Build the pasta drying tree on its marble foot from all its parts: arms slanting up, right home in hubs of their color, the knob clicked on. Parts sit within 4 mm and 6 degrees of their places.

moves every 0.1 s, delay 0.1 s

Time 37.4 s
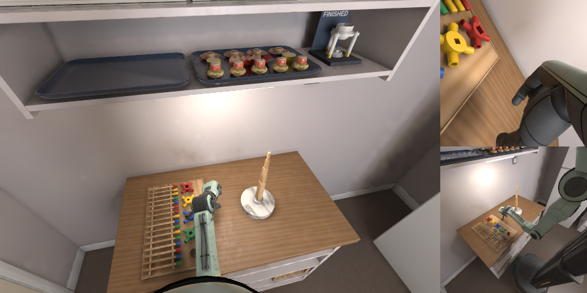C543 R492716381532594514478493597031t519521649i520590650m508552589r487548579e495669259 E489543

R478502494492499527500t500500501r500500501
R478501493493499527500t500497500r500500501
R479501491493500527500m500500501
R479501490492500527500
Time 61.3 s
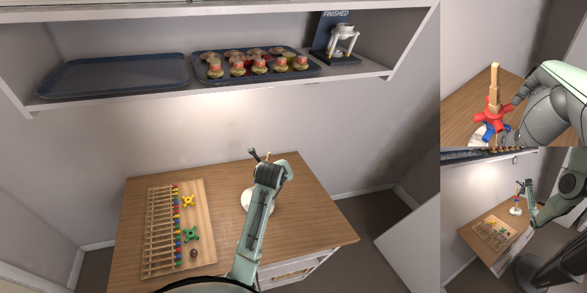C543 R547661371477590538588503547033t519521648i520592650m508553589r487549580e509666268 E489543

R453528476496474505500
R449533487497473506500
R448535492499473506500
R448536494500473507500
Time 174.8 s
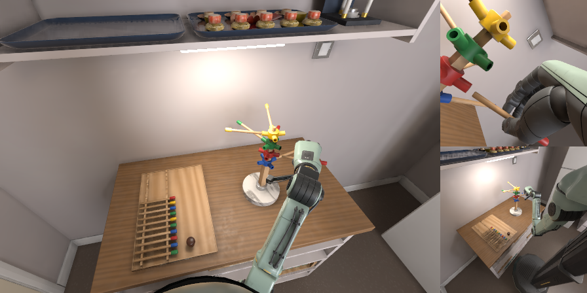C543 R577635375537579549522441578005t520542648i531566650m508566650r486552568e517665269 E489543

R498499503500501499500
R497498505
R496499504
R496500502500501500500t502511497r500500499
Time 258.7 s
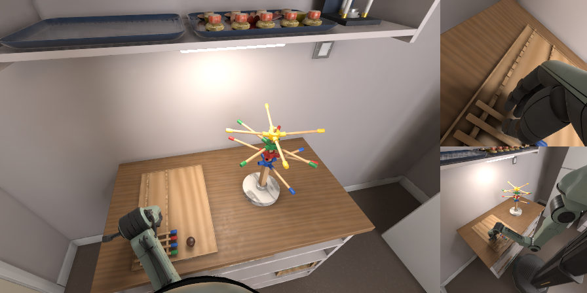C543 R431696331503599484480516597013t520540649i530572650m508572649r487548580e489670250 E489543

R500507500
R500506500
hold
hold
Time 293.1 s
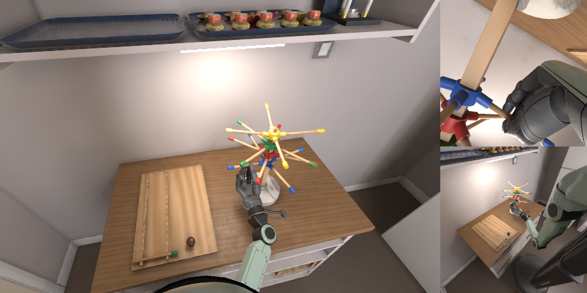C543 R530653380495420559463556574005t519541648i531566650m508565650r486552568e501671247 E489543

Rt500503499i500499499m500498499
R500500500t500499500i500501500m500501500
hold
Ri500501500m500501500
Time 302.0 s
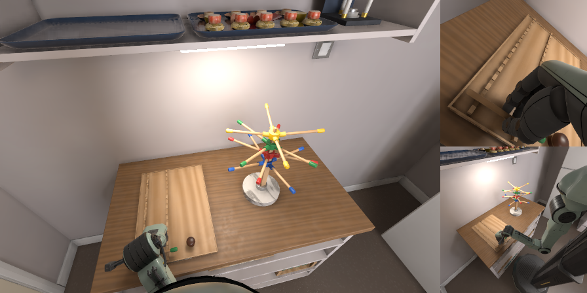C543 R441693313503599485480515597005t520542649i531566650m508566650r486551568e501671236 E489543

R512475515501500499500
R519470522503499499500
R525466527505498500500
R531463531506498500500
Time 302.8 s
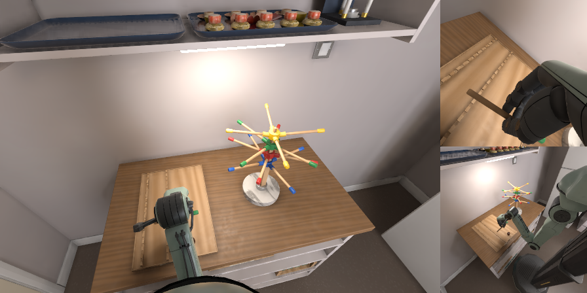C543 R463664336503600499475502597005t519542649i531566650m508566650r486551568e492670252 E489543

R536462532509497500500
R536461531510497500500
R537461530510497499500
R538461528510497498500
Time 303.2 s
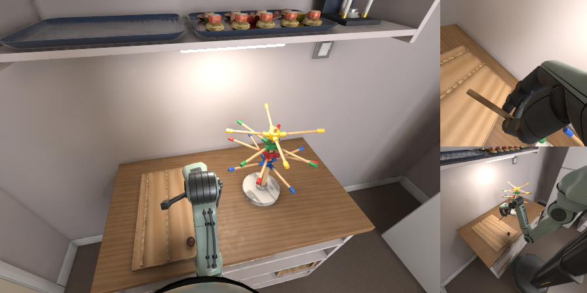C543 R481645352503599515470487594005t519542649i531566650m508566650r486551568e495666273 E489543

R538461527510497498500
R540461525509498498500
R542461523508498498500
R543461521508497497500
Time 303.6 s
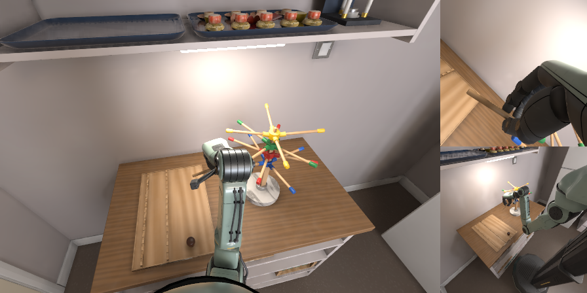C543 R500627364505596529465475590005t519542649i531566650m508566650r486551568e506658289 E489543

R544462519507497497500
R545464519506498497500
R546465520506498497500
R547466522505497498500
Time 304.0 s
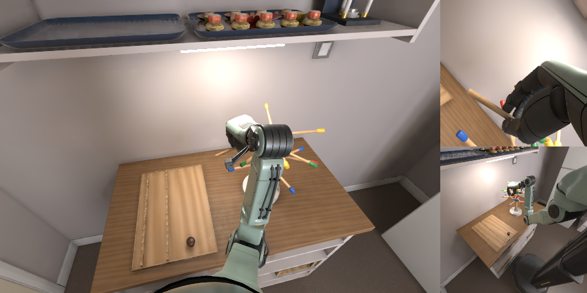C543 R517612372508593537461469587005t519542649i531566650m508566650r486551568e517650299 E489543

R547468524504497498500
R547470527503497499500
R547473529502497500500
R546478531502497500500
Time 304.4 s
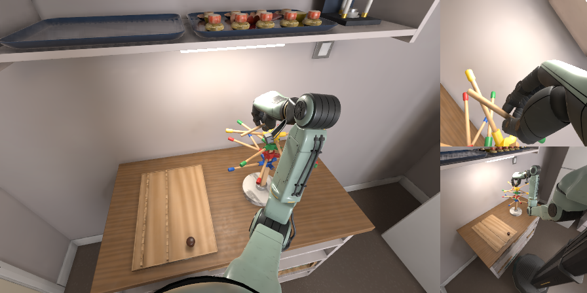C543 R541597385507591542455465582005t519542649i531566650m508566650r486551568e538633309 E489543

R544484532501497500500
R542492531500498500500
R539499529498498500500
R535506526496496498500
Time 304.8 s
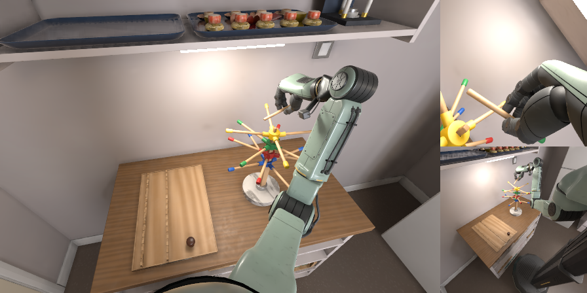C543 R558592397504591541452466581005t519542649i531566650m508566650r486551568e546622312 E489543

R532513523495495497500
R527522519493494496500t501512497i498493498m500495498r500501499
R523529516492493494500
R517533512491492494500
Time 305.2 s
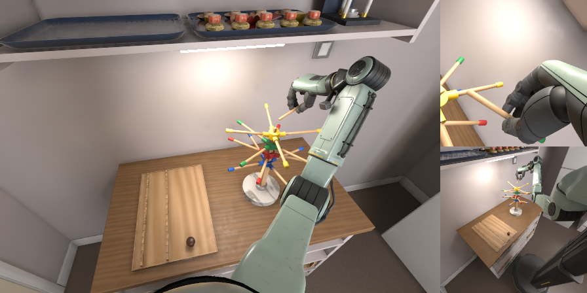C543 R574601407505595530442478578005t519542649i531566650m508566650r486552567e553608316 E489543

R510534508491492494500
R503534506493493495500
R499531505494494496500
R496526506496496497500
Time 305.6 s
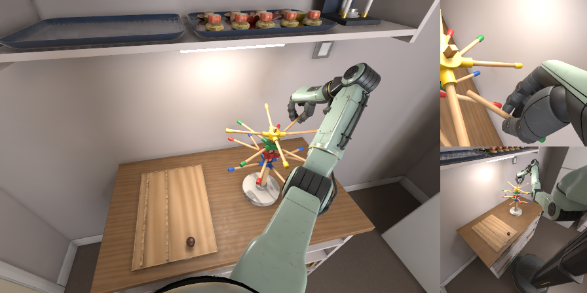C543 R577614409508597521433490574005t519542649i531565650m508566650r486552567e553604318 E489543

R494519507
R496511504
hold
hold
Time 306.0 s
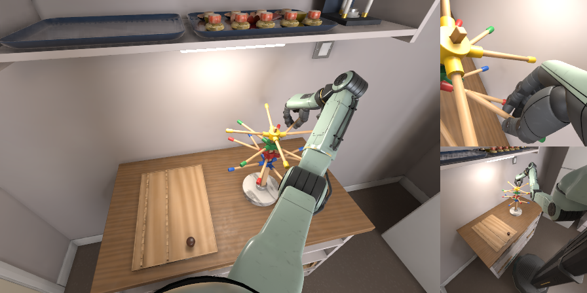C543 R575621411510598519431493572005t519542649i531565650m508566650r486552567e551605319 E489543

R499499500
hold
hold
R499499500
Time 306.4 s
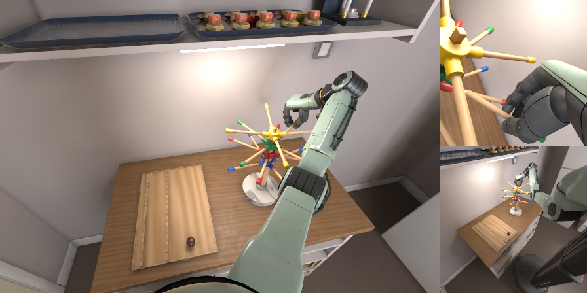C543 R575621411510598519431493572005t519542649i531565650m508566650r486552567e551605319 E489543

R499499500
hold
hold
R495501497500501501500
R491502494499502502500
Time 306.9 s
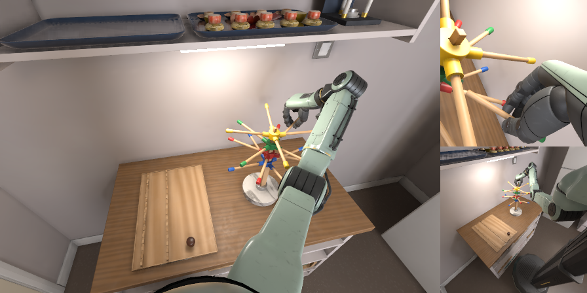C543 R574621411509598519432493573005t519542649i531565650m508566650r486552567e550606319 E489543

R492502494
R495501495
R496501496
R496501496
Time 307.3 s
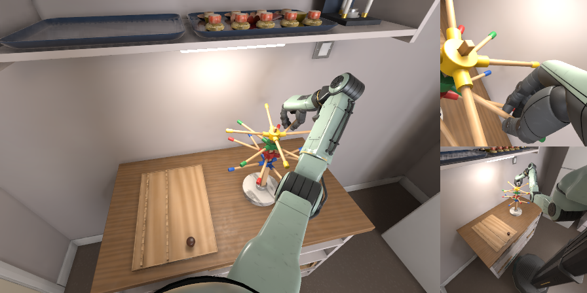C543 R571622409509598518433493573005t519542649i531565650m508566650r486552567e549609318 E489543

hold
hold
R500500500
hold
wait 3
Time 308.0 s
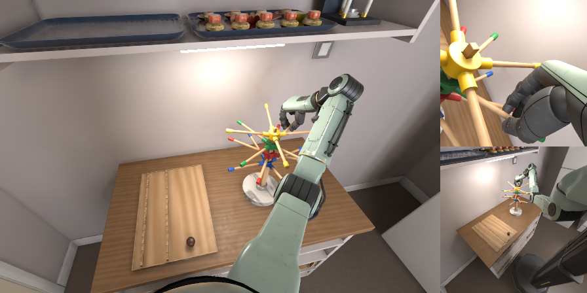C543 R571622408508598518433493573005t519542649i531565650m508566650r486552567e549611317 E489543

R501500499
hold
hold
hold
R497500498
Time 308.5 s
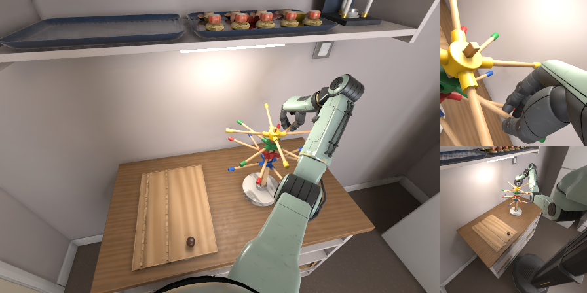C543 R571622408508598518433493573005t519542649i531565650m508566650r486552567e549611317 E489543

R494501495
R493502494
R494502494
R496501496
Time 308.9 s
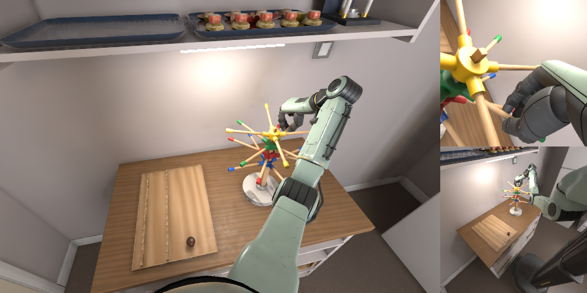C543 R568623406509598518433493573005t519542649i531565650m508566650r486552567e548614316 E489543

R497500497t502509497i499495498m499496498
Rt501503499i500498499m500499499
R500500500t500499500i500501500m500501500
hold
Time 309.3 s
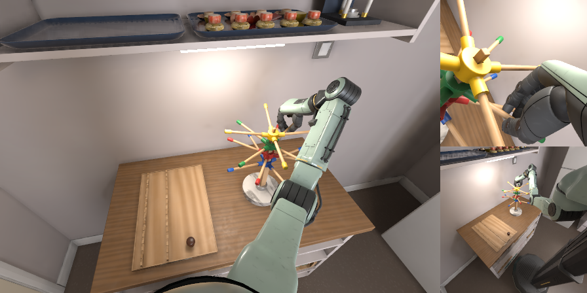C543 R568623405508598518433493573007t519540649i531566650m508567650r486552567e547615316 E489543

Rt500499500i500501500m500501500
Ri500501500m500501500
R500500500t500497500i500503500m500503500
Rt500495500i500508500m500507500r500499504
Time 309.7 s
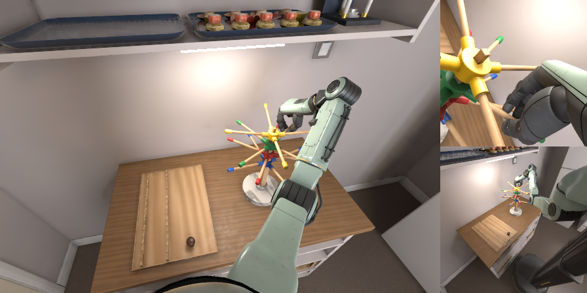C543 R568623405508598518433493573010t519539649i531568650m508568650r486552567e547615316 E489543

Ri500508500m500507500r500498506
Rt500498500m500505500r500499506
Rt500501500r500499507
Rr500499506
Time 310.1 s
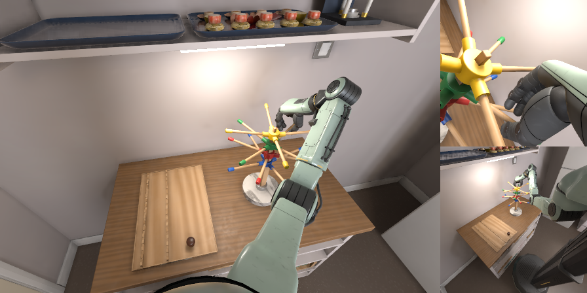C543 R568623405508598518433493573022t519535649i531576650m508576650r486550575e547615316 E489543

Rr500499505
hold
hold
hold
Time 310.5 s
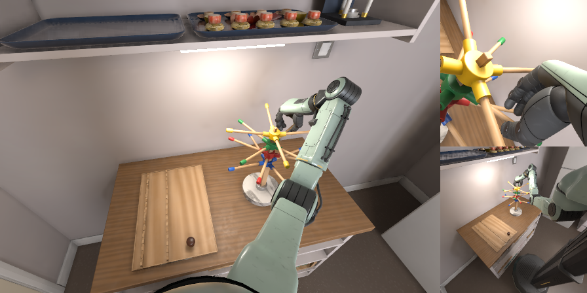C543 R568623405508598518433493573021t519536649i531576650m508576650r486549579e547615316 E489543

R500499499
R500493498
R499487497
R498480497501500500500
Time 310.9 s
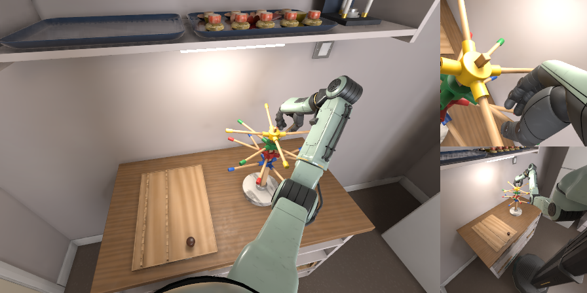C543 R568620404508598518433493573021t519536649i531576650m508576650r486549579e548614316 E489543

R497474495503500500500
R493468492506501500500t500496500i500503500m500504500
R489464488510501501500t500493500i500507500m500507500
R484466482512501501500t500490500i500510500m500510500
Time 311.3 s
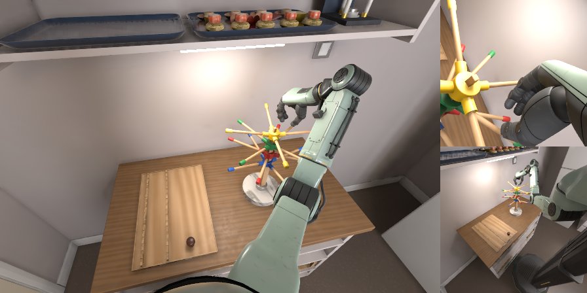C543 R565606401508596527433485573028t519533649i531579650m508580650r486549579e549614315 E489543

R480471477512501502500t500492500i500508500m500508500
R475481472511499503500
R470490468510498503500
R466501463507498504500
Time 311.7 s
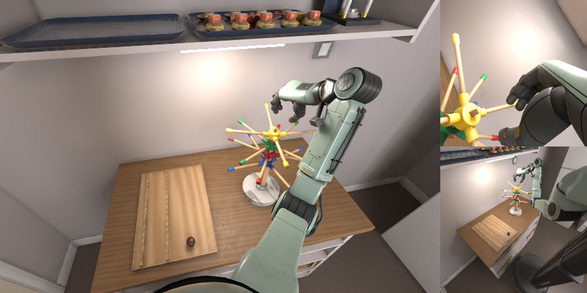C543 R554596390506590544434470569043t519525649i531587650m508588650r486549579e547625309 E489543

R462511459504497505500
R461519458502497505500
R461524458500497506500
R461526459498496506500
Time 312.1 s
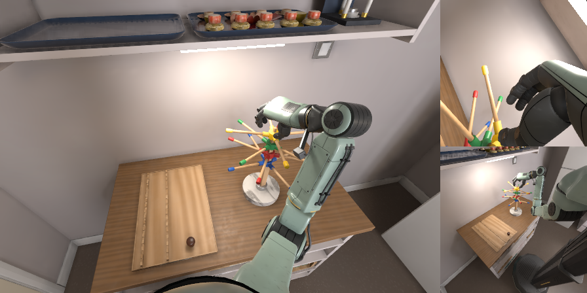C543 R537603372499587549434462565043t519525649i531587650m508588650r486549579e540641298 E489543

R461527459497496506500
R461528460495497507500
R461529460494497507500
R461530462493497508500
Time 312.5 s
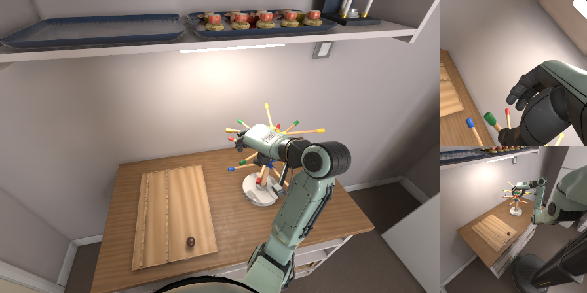C543 R521614356490589545435460564043t519525649i531587650m508588650r486549579e532652288 E489543

R461530464491497510500
R460534470487498512500
R461538477484500515500
R465543486480500517500
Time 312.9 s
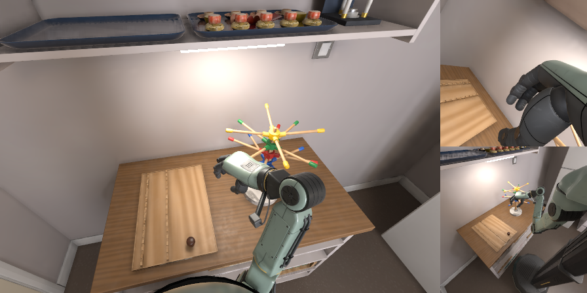C543 R501630339472592528441460570043t519525649i531587650m508588650r486549579e516665270 E489543

R470548492478500517500
R474552492477500516500
R475552487476499516500
R474552484476499516500
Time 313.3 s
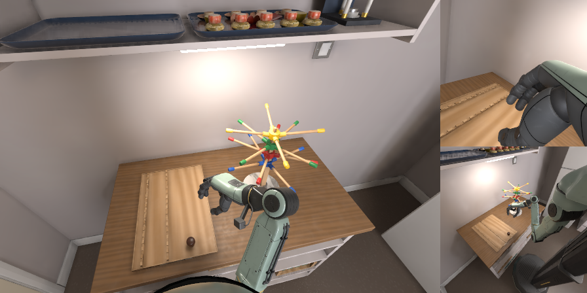C543 R487653333449586495449474582043t519525649i531587650m508588650r486549579e505669256 E489543

R474552483477500515500
R475550484478501513500
R478546486481502511500
R483542489485502508500
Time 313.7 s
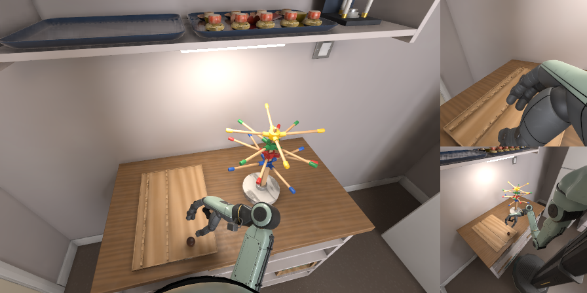C543 R477672326433569472453491588043t519525649i531587650m508588650r486549579e500671247 E489543

R488537492489501506500
R493531495494501503500
R497525498498501501500
R499515499
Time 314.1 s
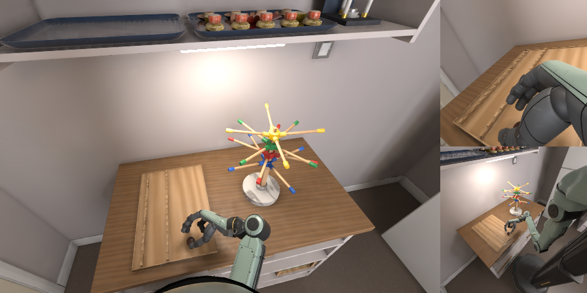C543 R471688322427558463455500589043t519525649i531587650m508588650r486549579e497671239 E489543

hold
hold
hold
hold
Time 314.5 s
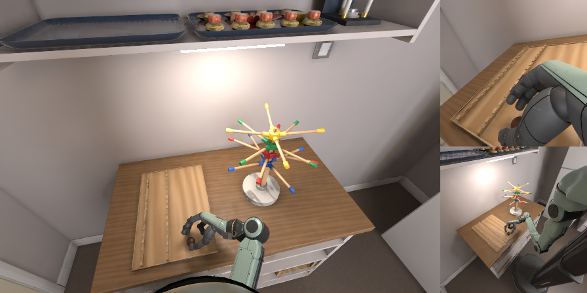C543 R471689322427558464455500589043t519525649i531587650m508588650r486549579e496671239 E489543

R501507503500500499500
R501514505
R501516503
R500514501t501504500i500497500m500498500
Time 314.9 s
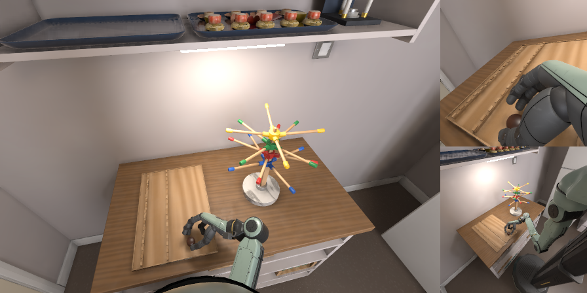C543 R472694324428559463455500589043t519525649i531587650m508588650r486549579e497671240 E489543

R500511500t501508500i500494500m500495500
R500508499i500494500m500495500
R500504500t500506500i500493500m500495500
R500502500t500505500i500494500m500495500
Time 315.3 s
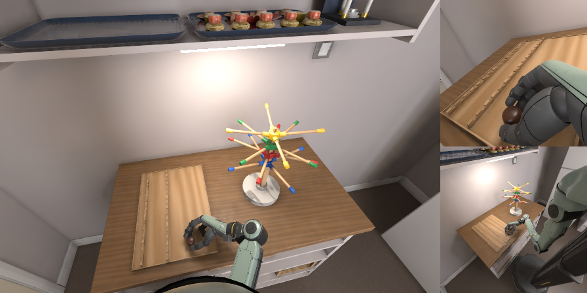C543 R472698324428559463455500589030t520533649i531580650m508582650r486549579e497671240 E489543

Rt499500500i500498500m500495500
R500500500t499501499i500497499m500499499
Rt500508498i499494499m500498499r500500499
Rt501514496i499493498m500496498r500500496
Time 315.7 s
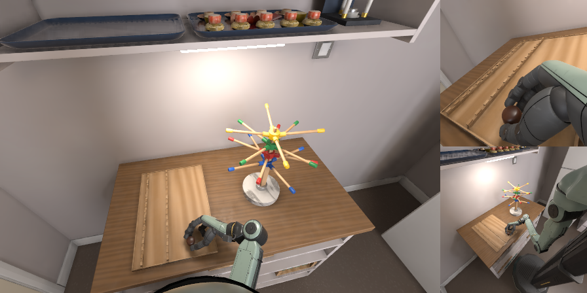C543 R472698324428559464455500589028t520532649i531578650m508580650r486549579e497671240 E489543

R500499500t501516496i499492498m500495498
R500494500m499494498r500500496
R500487500r500500497
R500481501t502515496r500500497
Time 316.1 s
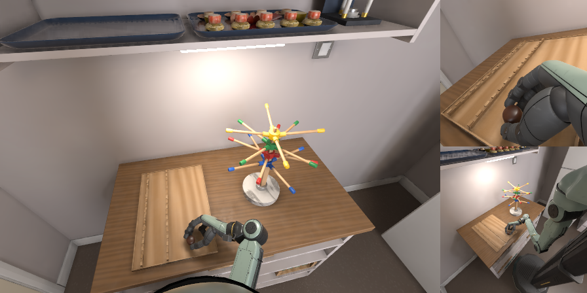C543 R472695324428559464455500589025t519534648i531578650m508580649r486549574e497671239 E489543

R501476502i498492497r500501497
R504468506501501500500m500493498r500501497
R507460510503501499500t503515496i498491498r500501497
R510452514504502498500r500501497
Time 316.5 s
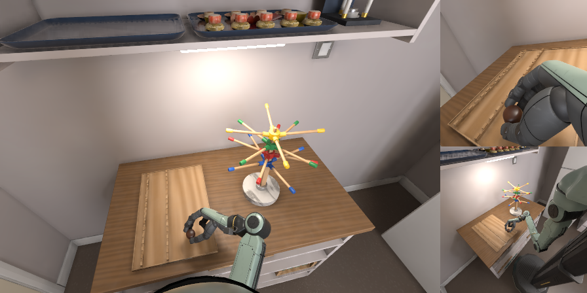C543 R473684326428560465456499590025t519534648i531578650m508579649r486550571e498671241 E489543

R512446516505503498500
R513443517506503498500
R512442516506504497500i499491497m500495498r500501499
R512442516506505497500
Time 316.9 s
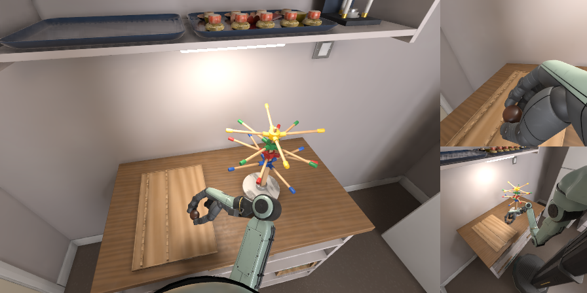C543 R479656334430567476461492592025t520534648i531578650m508579649r486551568e504670256 E489543

R512442515507506497500
R514443517507507498500
R517445519505508499500
R524451522503510500500
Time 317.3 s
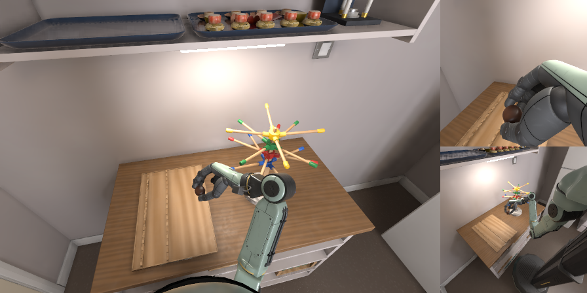C543 R486631342431571490471485594025t520534648i531577650m508579649r486552568e513664272 E489543

R531456526502512501500
R538463529500513502500
R542469530498514503500
R544474530497514504500
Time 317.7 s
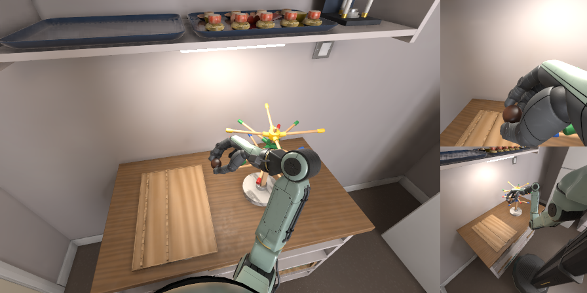C543 R502614355428570504490485598025t520534648i531577650m508579649r486552568e526655286 E489543

R546476531497514505500
R547478531497514505500
R548480531496514504500
R547480531496514504500
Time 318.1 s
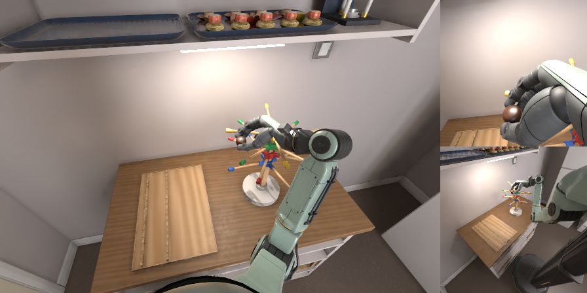C543 R520604368426565514509489599025t520534648i531577650m508579649r486552568e535648292 E489543

R546481530497514504500
R542483526497513504500
R537484523497512504500
R532488519498511503500
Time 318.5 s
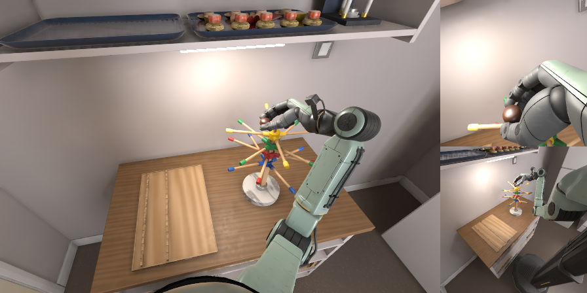C543 R540595380425561525528496596025t520534648i531577650m508579649r486552568e545637299 E489543

R527495516498509502500
R519505511499506502500
R511513507500504501500
R505511503
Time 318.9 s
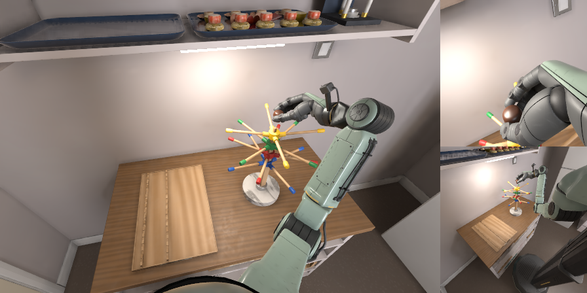C543 R551595387426559532539500592025t520534648i531577650m508579649r486552568e549633300 E489543

R501504500500501500500
hold
R499500500
hold
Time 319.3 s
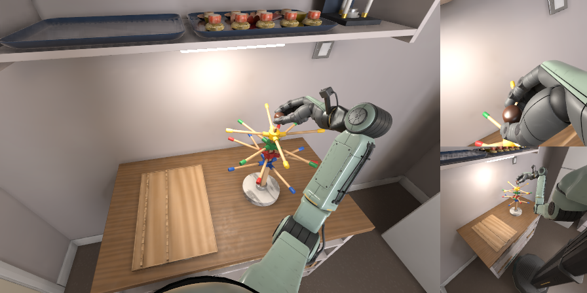C543 R551596387426559532540500592025t520534648i531577650m508579649r486552568e549634300 E489543

hold
R498509500
R496517499500501500500
R497514499
R499507500
